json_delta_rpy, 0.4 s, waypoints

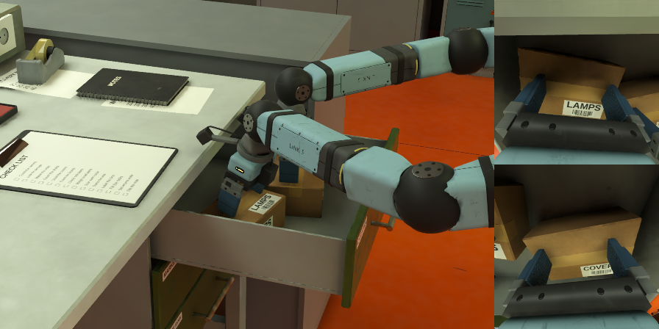R 758 -25 81, 0 0 -100, 19 -98 0, 94. L 811 139 86, 27 -5 -96, -19 -98 0, 94. Camera 381 1433 855, 27 -85 -46, -95 -31 1

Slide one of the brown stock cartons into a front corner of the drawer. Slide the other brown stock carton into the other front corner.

{"right": {"position": {"x": -17.8, "y": -6.1, "z": -13.0}, "rotation": {"roll": 0.1, "pitch": 0.0, "yaw": -2.3}}, "left": {"position": {"x": -27.0, "y": 4.9, "z": -14.4}, "rotation": {"roll": 0.7, "pitch": 4.1, "yaw": 2.0}}}
